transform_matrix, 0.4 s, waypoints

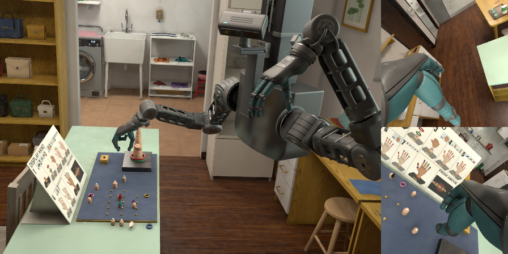R 423 -510 184, 1 -5 -100, 93 -37 2, 34, tips 15 23 124, 23 71 126, 6 71 125, -10 40 66. L 338 408 672, 0 0 -100, -100 0 0, 96, tips 15 12 123, 21 -106 124, 4 -106 125, -13 -107 122. Base. Camera 980 1189 980, -44 -83 -35, -89 45 7
right matrix: 0.374 0.928 0.005 0.423 0.926 -0.373 -0.051 -0.510 -0.045 0.024 -0.999 0.184; gripper: 0.034; thumb: 0.015 0.023 0.124; index: 0.023 0.071 0.126; middle: 0.006 0.071 0.125; ring: -0.010 0.040 0.066
left matrix: -0.001 -1.000 -0.001 0.338 -1.000 0.001 0.001 0.408 -0.001 0.001 -1.000 0.672; gripper: 0.096; thumb: 0.015 0.012 0.123; index: 0.021 -0.106 0.124; middle: 0.004 -0.106 0.125; ring: -0.013 -0.107 0.122
base: 0.000 0.000 0.000

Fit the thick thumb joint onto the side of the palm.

right matrix: 0.369 0.929 0.017 0.481 0.930 -0.369 -0.008 -0.452 -0.001 0.019 -1.000 0.072; thumb: 0.014 0.023 0.124; middle: 0.006 0.072 0.125; ring: -0.010 0.041 0.066
left matrix: -0.001 -1.000 0.000 0.338 -1.000 0.001 0.001 0.408 -0.001 0.000 -1.000 0.672
